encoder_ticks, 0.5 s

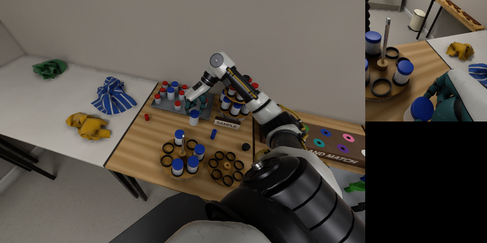R joints 20 59 101 99 -98 -45, 399 -372 144, -19 7 -98, 36 93 -1, 22, tips 15 20 124, 15 71 125, 7 44 64, -10 42 56, -22 42 51. Torso joints 316. Base. Head -37 48. Camera 82 -52 630, 49 -39 -78, -59 -80 3
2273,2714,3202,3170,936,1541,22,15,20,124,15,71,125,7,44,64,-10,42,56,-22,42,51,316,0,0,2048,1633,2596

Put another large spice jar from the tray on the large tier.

2163,2763,3398,3259,938,1482,7,15,32,122,16,60,123,7,44,63,-11,42,56,-21,41,52,316,0,0,2048,1633,2596
